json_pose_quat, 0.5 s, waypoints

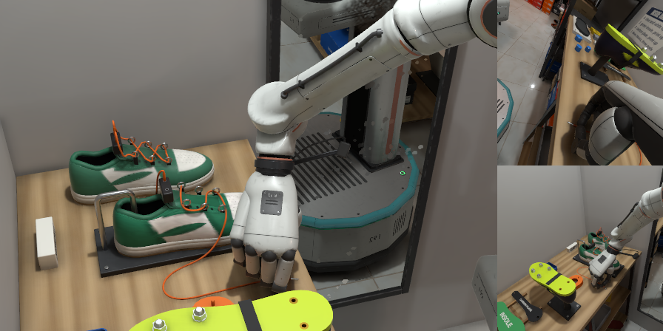R 521 -110 -2, 0 0 -100, 19 98 0, 0, tips 24 58 154, 26 76 156, 9 62 95, -14 58 85, -30 58 76. Base. Camera 624 727 918, -5 -78 -62, -100 6 0
{"arm": {"position": [0.521, -0.110, -0.002], "rotation": [0.001, -0.096, -0.995, 0.002], "gripper": 0.000, "thumb": [0.024, 0.058, 0.154], "index": [0.026, 0.076, 0.156], "middle": [0.009, 0.062, 0.095], "ring": [-0.014, 0.058, 0.085], "little": [-0.030, 0.058, 0.076]}, "base": [0.000, 0.000, 0.000]}

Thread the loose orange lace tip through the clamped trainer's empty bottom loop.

{"arm": {"position": [0.509, -0.134, 0.057], "rotation": [-0.005, -0.143, -0.990, -0.006], "thumb": [0.027, 0.076, 0.144], "index": [0.030, 0.058, 0.145], "middle": [0.009, 0.062, 0.090], "ring": [-0.014, 0.059, 0.080], "little": [-0.030, 0.059, 0.073]}}
